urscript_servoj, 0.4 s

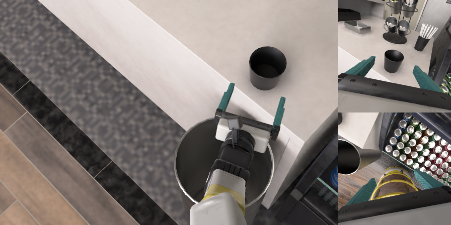R joints -14 9 0 104 -9 70 17, 504 -97 261, 0 0 -100, 0 -100 0, 110. L joints 30 28 14 125 -45 -40 6, 700 207 142, 87 -32 -38, -34 -94 0, 110. Camera 238 327 1175, 38 7 -92, -1 -100 -8
servoj([-0.2433, 0.1512, 0.0012, 1.8094, -0.1658, 1.2246, 0.3033]) # right
rq_move(0) # right
servoj([0.5197, 0.4947, 0.2380, 2.1788, -0.7936, -0.6921, 0.1078]) # left
rq_move(0) # left

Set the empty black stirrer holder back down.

servoj([-0.2436, 0.1508, 0.0012, 1.8100, -0.1663, 1.2238, 0.3038]) # right
servoj([0.5253, 0.4897, 0.2404, 2.1808, -0.8045, -0.6907, 0.1159]) # left
